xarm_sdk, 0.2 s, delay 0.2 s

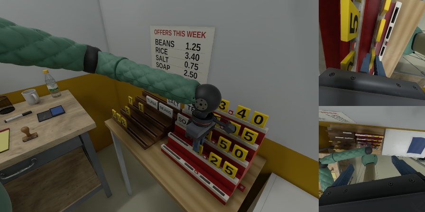R 654 -230 678, 0 0 -100, 0 -100 0, 110. L 589 -178 56, 0 0 -100, -95 30 0, 13. Camera 199 -256 474, 72 45 -53, 51 -86 -3
right.set_servo_cartesian([653.7, -230.2, 677.8, 180.0, 0.1, 0.0])
right.set_gripper_position(850)
left.set_servo_cartesian([589.2, -178.4, 55.9, 179.9, -0.1, -107.5])
left.set_gripper_position(100)

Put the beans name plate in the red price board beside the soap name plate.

right.set_servo_cartesian([653.8, -230.1, 677.8, 180.0, 0.1, 0.0])
left.set_servo_cartesian([589.6, -179.3, 59.5, 180.1, 0.1, -107.5])
